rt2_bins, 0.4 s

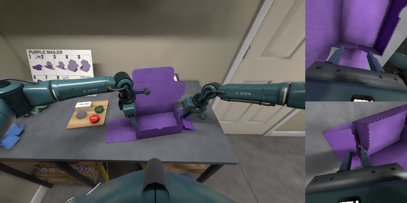R 512 -153 45, 11 39 -91, -17 91 37, 28. L 471 99 79, 3 -7 -100, -99 -17 -1, 70. Base. Head 1 43. Camera 110 1 521, 73 1 -68, 2 -100 0

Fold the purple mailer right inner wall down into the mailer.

0 132 105 149 85 120 129 163 128 128 128 128 128 128 88 128 128 128 128 128
